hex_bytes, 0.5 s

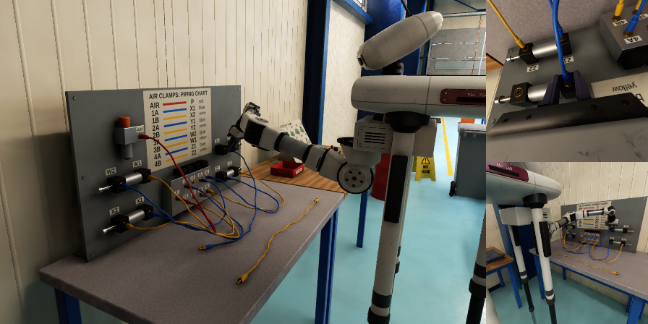R -63 340 1606, -46 85 25, -48 -1 -87, 26. Base. Camera 1443, 0 24 97, 100 -1 0

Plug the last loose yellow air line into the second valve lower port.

8609E64F670A825676C2A800800800
